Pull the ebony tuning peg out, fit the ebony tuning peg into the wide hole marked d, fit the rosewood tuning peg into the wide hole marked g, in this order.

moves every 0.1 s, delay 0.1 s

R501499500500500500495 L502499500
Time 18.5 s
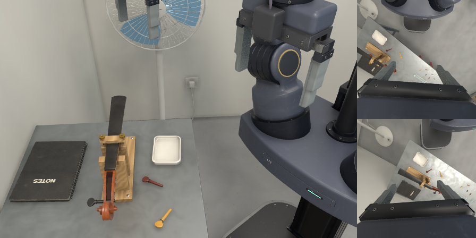C540 R476582424500600500563500422110e540536467 L533574354500600500563500422110e609534351

R499504495500501500500
R496512486500502500482
R492521475500504500500 L501500500
R488527467500507500478
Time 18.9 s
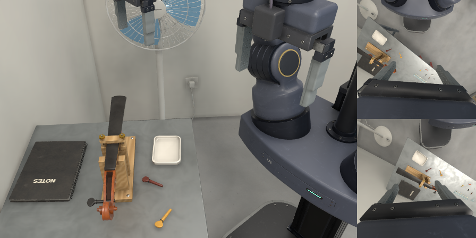C540 R474586419500600500561500421092e538536466 L533574355500600500563500422110e609534351

R486530463500509500500
R486531461500510501479
R486531461499511501500
R486532460499511501476
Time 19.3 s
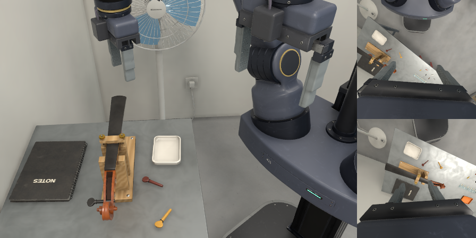C540 R468600403500600501549500413057e526539457 L533574354500600500563500422110e609534351

R485533460500512500500
R485532461500513500490
R485534461499513501500
R486534463499512501500
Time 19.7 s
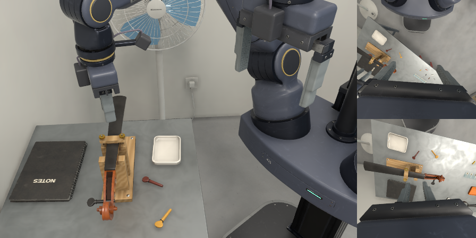C540 R461615385501600501532500405033e514545444 L533574354500600500563500422110e609534351

R486534464499511501500
R486535464499510501500
R488537467500510501500
R489540469500509500500
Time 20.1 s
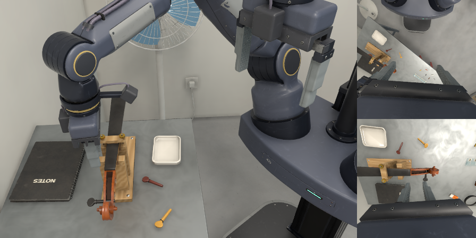C540 R455631369500600500515500401033e505554429 L533574354500600500563500422110e609534351

R491534477499506500500
R495526488499504501500
R499515496
R501506499
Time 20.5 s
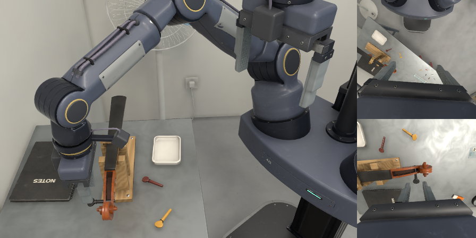C540 R451645360500600500507500400033e500564419 L533574354500600500563500422110e609534351

R501500500500500500500
hold
hold
R501504501
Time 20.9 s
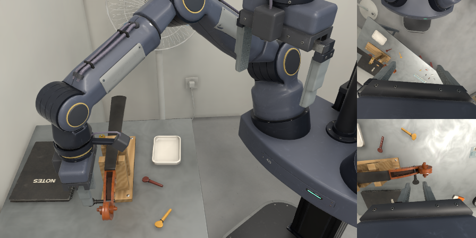C540 R451646360500600500506500400033e499565418 L533574354500600500563500422110e609534351

R501511502
R501515502
R501515501499500500500
R501510501
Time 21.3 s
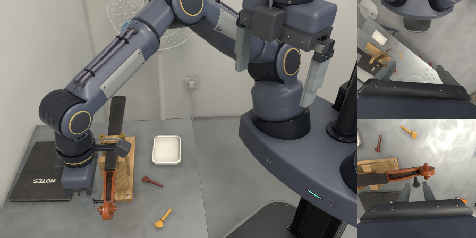C540 R451651361500600500507500400033e498566418 L533574354500600500563500422110e609534351

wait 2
R501499500500500500467
hold
R501499500
hold
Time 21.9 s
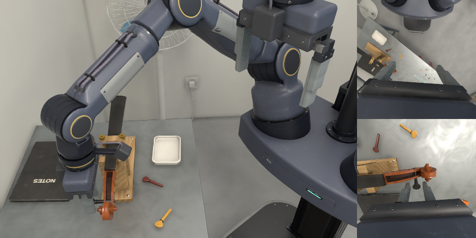C540 R451653361501600499507499400033e498567418 L533574354500600500563500422110e609534351

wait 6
R502498500
hold
hold
hold
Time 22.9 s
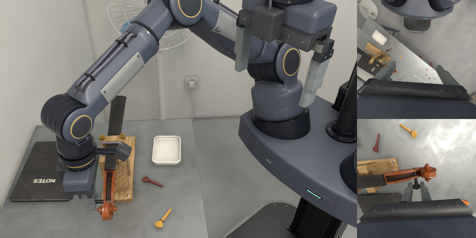C540 R451653361501600499506499400020e498567418 L533574354500600500563500422110e609534351

R502498500497500500500
R501497500494500500500
R500497500493500500500
R498497500493500500500
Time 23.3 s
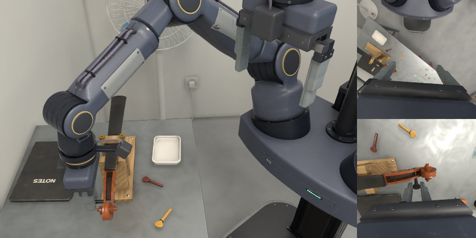C540 R451653361501600494507494400020e498566420 L533574355500600500563500422110e609534351

R496497500497500500500
R494498500502500501500
R490498500506500502500
R486498500507501502500
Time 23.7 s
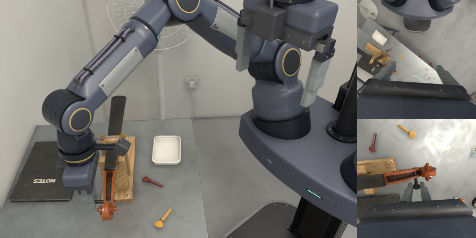C540 R451653361502600493507493401020e497566422 L533574355500600500563500422110e609534351

R487498500506501501500
R490499500
hold
R499500501
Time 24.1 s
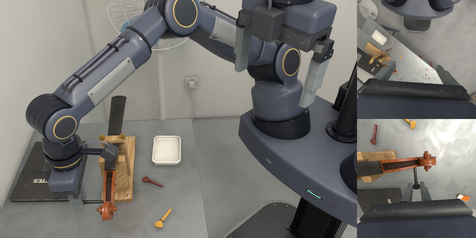C540 R445652360500600499506499400020e496571416 L533574354500600500563500422110e609534351

hold
hold
R500486500500499500500
R500473500500496500500
R508472500499486500500e503491508
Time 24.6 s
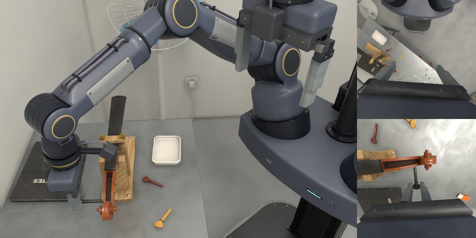C540 R444650360500600499507499400020e496571416 L533574354500600500563500422110e609534351

R517479501499476499500
R520486503499470499500
R519491502498468499500
R518494502498468499500
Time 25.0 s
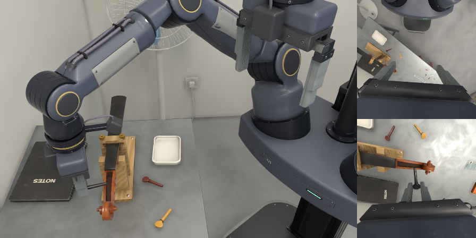C540 R450641361501600498538497407020e498565421 L533574355500600500563500422110e609534351

R517495501499468498500
R516495501499467498500
R515496502499468498500
R515497503499468498500
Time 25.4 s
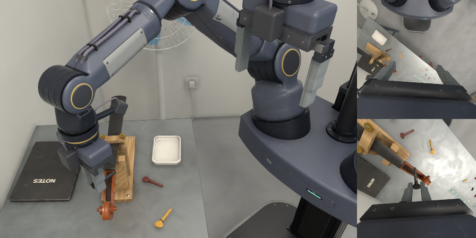C540 R457639361505600497578494437020e498563425 L533574354500600500563500422110e609534351

R515498502500467498500
R514498502500468498500
R514498502500468498500
R513498503500469498500e496504502
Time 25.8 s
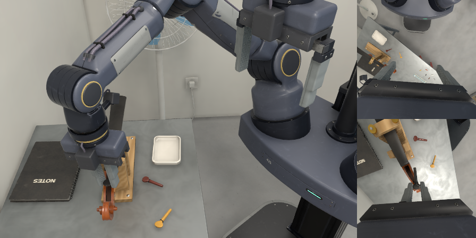C540 R463638362509600500598491482020e498563427 L533574354500600500563500422110e609534351

R513499503501469498500e495505502
R514500502501467498500e497504500
R513500502501468498500
R513501503501468498500
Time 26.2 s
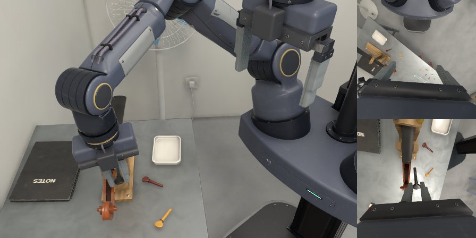C540 R468638363511599506594488530020e497564428 L533574355500600500563500422110e609534351

R513502503501468498500
R513502503502468499500
R514503503502467499500
R513505503502468499500
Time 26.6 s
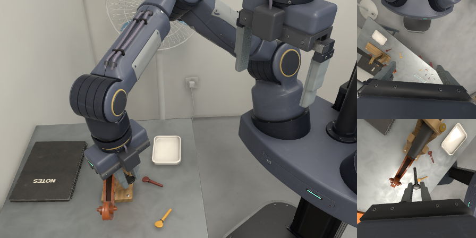C540 R473639364509599513568484571020e497564428 L533574354500600500563500422110e609534351

R512508503502468499500
R510512502502468500500
R507516502502469500500
R503519501501473500500
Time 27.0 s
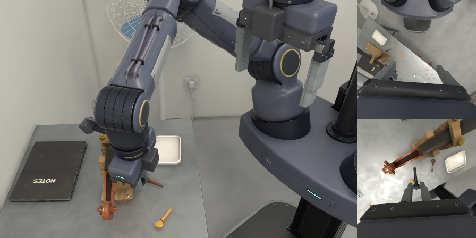C540 R478643366502598519526481595020e496564427 L533574354500600500563500422110e609534351

R497519501501479500500
R493513501501488500500
R492505500500496500500
R495500500
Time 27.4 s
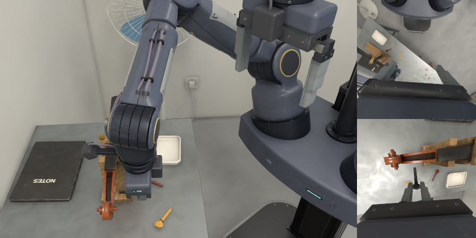C540 R477651366496598521495479598020e495567426 L533574354500600500563500422110e609534351

R499499500500500501500
hold
hold
R499500501
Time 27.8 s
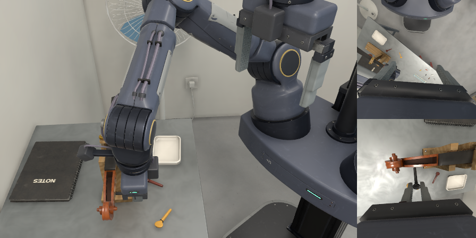C540 R476651366495598521494479598020e494568426 L533574354500600500563500422110e609534351

R498500501500499500500
R497499501
R497499500
R498499500
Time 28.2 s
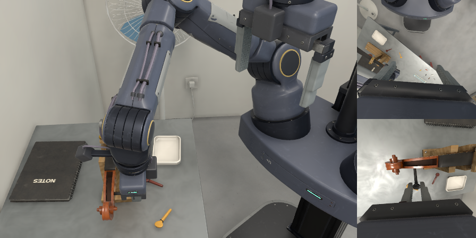C540 R475651366495598521493479598020e494568426 L533574354500600500563500422110e609534351

hold
hold
R499499500e497504501
R496499500
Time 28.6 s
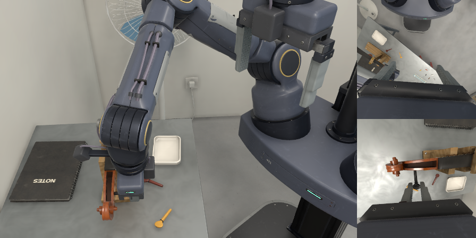C540 R474651366495598521493479598020e494568426 L533574354500600500563500422110e609534351

R495500500
R496500500
R496499500
R497499500499500500500
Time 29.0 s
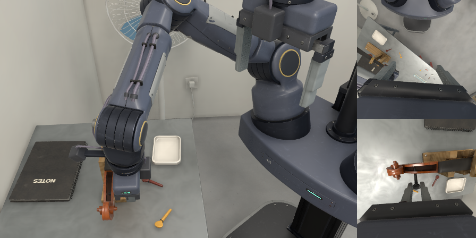C540 R472651366495598521493479597020e493570426 L533574354500600500563500422110e609534351

R498499500498500500500
R498499500496500500500
R497499499494500500500
R496499499492500500500
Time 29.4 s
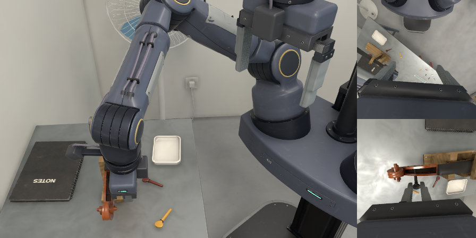C540 R470651366495598518493482598020e492570427 L533574354500600500563500422110e609534351

R495499499490500501500
R495499499488500501500
R494499499487500501500
R494499499487500501500
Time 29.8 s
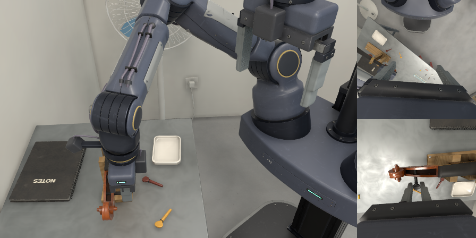C540 R470651365497600504493496600020e492568435 L533574354500600500563500422110e609534351

R494499499487501501500
R495499499487501501500
R495499499486501501500
R495499499486501501500
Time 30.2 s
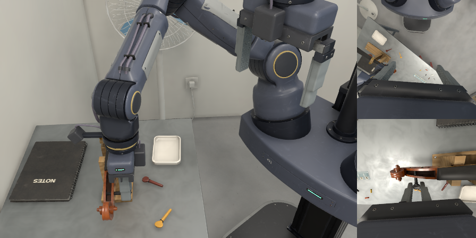C540 R469651365498599485493515599020e492567444 L533574354500600500563500422110e609534351

R496499499487501501500
R497499500488500501500
R497499500492500501500
R498499500
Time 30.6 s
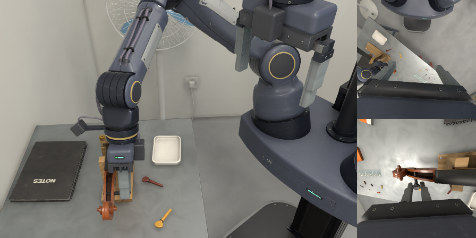C540 R469651365499594466493534594020e492568454 L533574354500600500563500422110e609534351

R498499500500501501500
hold
hold
R500499500
R501499500500500500500
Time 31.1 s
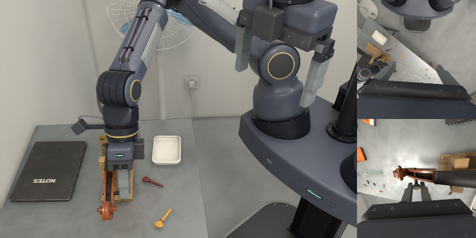C540 R469651365499593464494536593020e492568455 L533574354500600500563500422110e609534351

R502500500
R503500500
hold
hold
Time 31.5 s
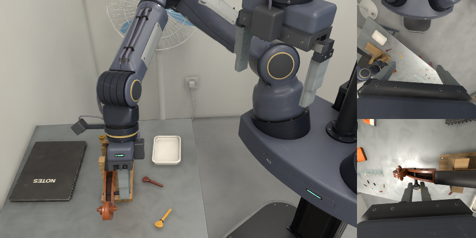C540 R469651365499593464493536593020e492568455 L533574355500600500563500422110e609534351

R502500500
R501500500500500500512
hold
hold
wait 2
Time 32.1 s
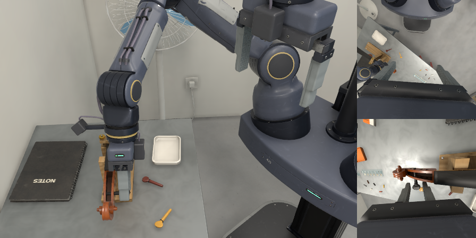C540 R469651365499593464493536593032e492568455 L533574355500600500563500422110e609534351

hold
R505489504
R508480508
R510481508501505500500
R512486506501511499500
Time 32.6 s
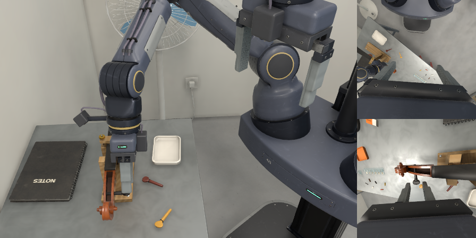C540 R471646367498593464495536593032e494565457 L533574355500600500563500422110e609534351

R514492506502520498500
R515497508503528497500
R515500510503531497500e517481492
R513502511503532497503
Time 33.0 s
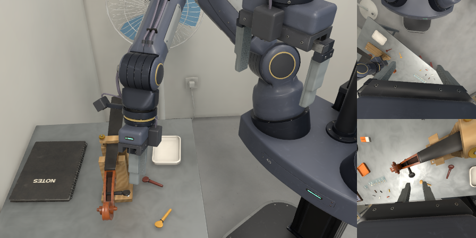C540 R476643370490595469527532591032e502556457 L533574355500600500563500422110e609534351

R510503511503532496500
R508504511502531496500
R507505512502531496500
R507505511501532495500
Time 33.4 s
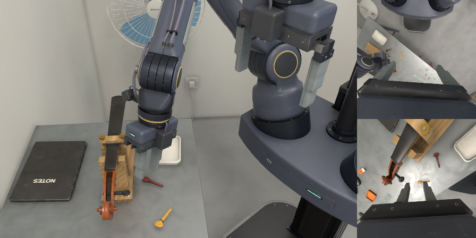C540 R480645375483596479568527568035e508550453 L533574354500600500563500422110e609534351

R506506511500532495500
R505506511500532496500
R505506511500532496500
R505506510499531496503
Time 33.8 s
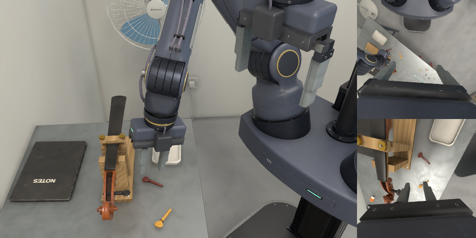C540 R482648380482598488594521528035e511547450 L533574355500600500563500422110e609534351

R504506510498532496500
R503506509498531496500
R502507510498532496500e499501498
R502507509497532497500
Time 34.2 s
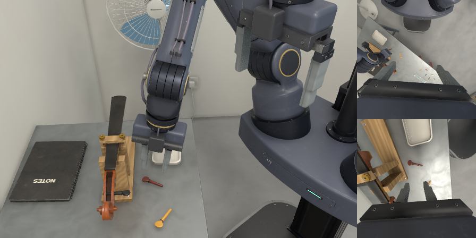C540 R483651384484598494597515480038e512546447 L533574354500600500563500422110e609534351

R502507509496531497500
R502507508496531498500
R501508509496532498500
R500508508496531499500
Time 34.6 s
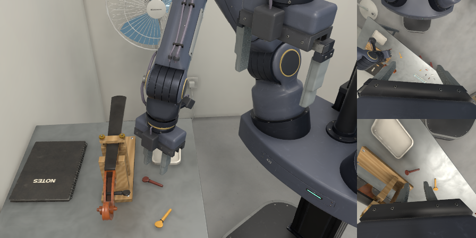C540 R484655388485599496576509436038e513546446 L533574355500600500563500422110e609534351

R499508508496532499500
R499509508496531500500
R498509508496531501500
R497509507496531501500
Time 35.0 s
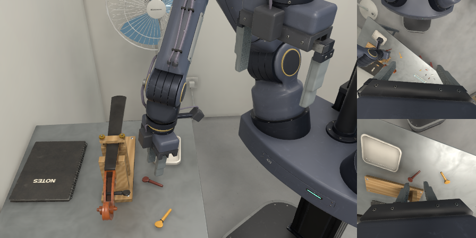C540 R483659392485599497538503408038e514545444 L533574354500600500563500422110e609534351

R495510507496532501500
R494511507496532502500e497502490
R492512506496531503500
R490512506497530503500
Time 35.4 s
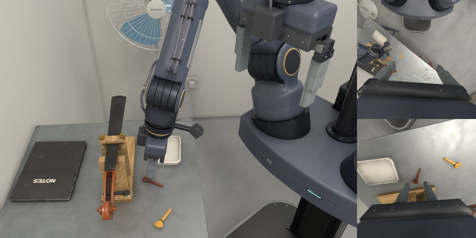C540 R480664395481598499490497401038e514546440 L533574354500600500563500422110e609534351

R490510503497524502500
R492507501498517502500
R496503501499509502500
hold
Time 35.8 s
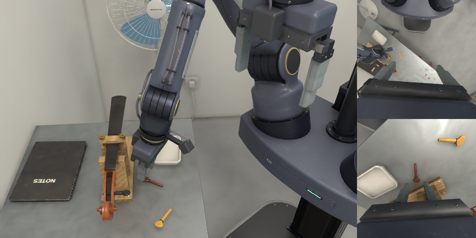C540 R475668396479598502459493409038e512547434 L533574354500600500563500422110e609534351

R501499501500500500500
hold
hold
R499507499500500500491
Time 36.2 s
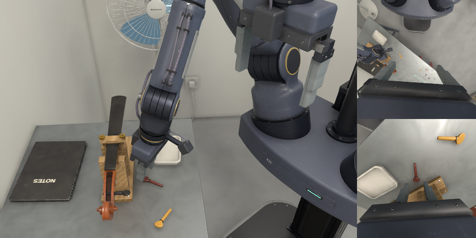C540 R475668396478598502459493409038e512547433 L533574354500600500563500422110e609534351

R497515499
R497515500
R499512500
R501506500
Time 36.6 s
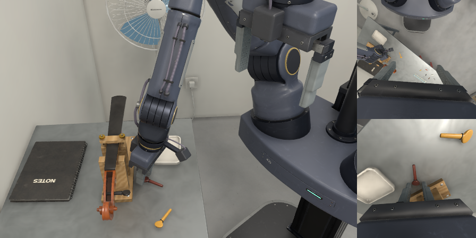C540 R474674396479598502458493409029e510550430 L533574354500600500563500422110e609534351

hold
R501501500500500500471
hold
hold
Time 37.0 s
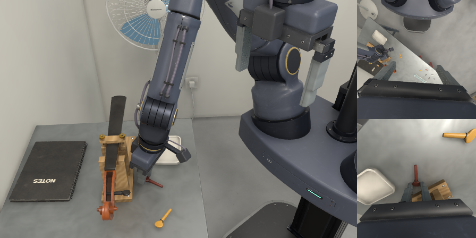C540 R474675396479598503458494409020e509551428 L533574355500600500563500422110e609534351

hold
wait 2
R502491497500495500500
R503482496500488500500
R506481496502479499500
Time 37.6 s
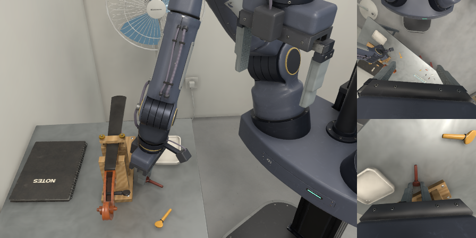C540 R474674395479598503461494408020e510550429 L533574354500600500563500422110e609534351

R508484494503472499500
R508487493504469499500
R508489494504468499500
R507491494504467500500
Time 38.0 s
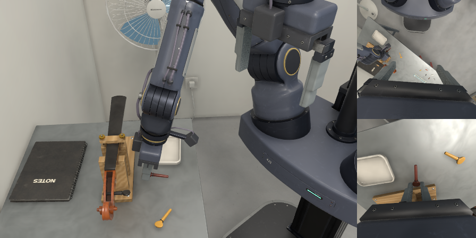C540 R477667393480598499499498400020e511548437 L533574355500600500563500422110e609534351

R507492495504468500500
R506492494504469501500
R506492494503468501500e497502511
R506493494503468501500e497502512
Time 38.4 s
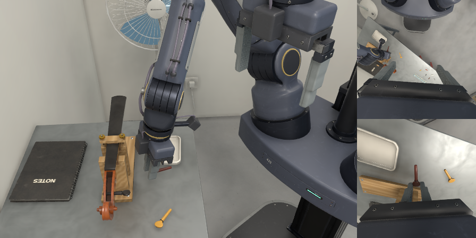C540 R480663390481598495546504411020e511547441 L533574355500600500563500422110e609534351

R505493495503468502500e498502509
R505493495503469503500e499501508
R505493494503469503500
R505494494502468503500
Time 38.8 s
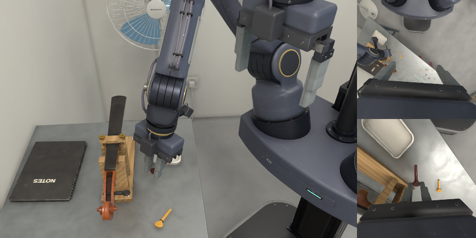C540 R482660388482598491582510444020e510548446 L533574354500600500563500422110e609534351

R505494494502468504500
R505493494501468504500
R505493494501468504500
R504493493501469504500
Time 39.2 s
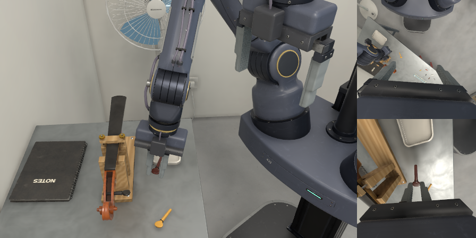C540 R483658385483597485598516490020e510548450 L533574354500600500563500422110e609534351

R504493493500468504500
R504493493499468504500
R504493493499468504500
R504493492498468504500
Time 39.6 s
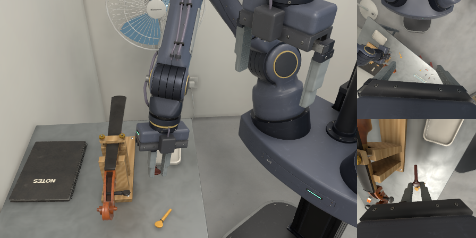C540 R485655382486596477590522537020e509549454 L533574354500600500563500422110e609534351

R504493492498468504500
R503492492498468504500e488513514
R502492491497468503500
R500493492497469502500
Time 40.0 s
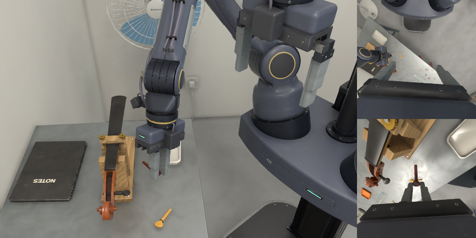C540 R486652379494595470561528574020e505553460 L533574354500600500563500422110e609534351

R498493492497468503500
R495493492496468503500
R491494493496468502500
R488496496497473501500
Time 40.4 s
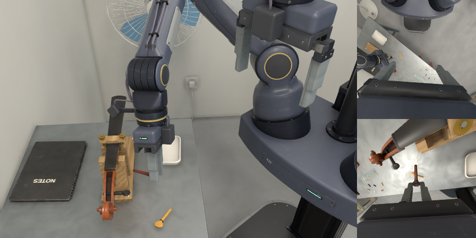C540 R485649375506593465519534592020e498561465 L533574354500600500563500422110e609534351

R487497497497479501500
R488498498498488500500
R491499500500495500500
R495500500
